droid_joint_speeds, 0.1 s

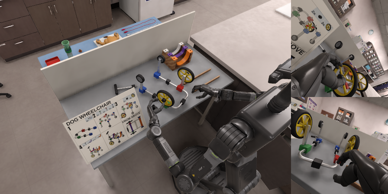R joints 13 37 -50 125 -13 -50 67, 412 -62 90, 41 34 -85, 88 11 47, 36, tips 15 21 124, 23 72 125, 6 73 125, -10 40 66, -21 39 59. L joints -8 35 9 105 107 -38 25, 450 258 196, 27 -96 0, -96 -27 9, 37, tips 15 -21 124, 24 -73 126, 6 -72 126, -10 -40 66, -21 -39 59. Torso joints 391. Base. Camera -42 749 1179, 47 -36 -81, -57 -82 3

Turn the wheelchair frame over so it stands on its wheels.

[-0.09, -0.38, -0.22, -0.19, -0.86, 0.01, -0.24, 0.62, 0.000, 0.000, 0.000, 0.000, 0.000, 0.000, 0.000, 0.000, 0.000, 0.000, 0.000, 0.000, 0.000, 0.000, 0.000, -0.01, 0.03, 0.02, 0.03, -0.01, 0.01, 0.04, 0.62, 0.000, 0.000, 0.000, 0.000, 0.000, 0.000, 0.000, 0.000, 0.000, 0.000, 0.000, 0.000, 0.000, 0.000, 0.000, 0.000, 0.000, 0.000, 0.00]
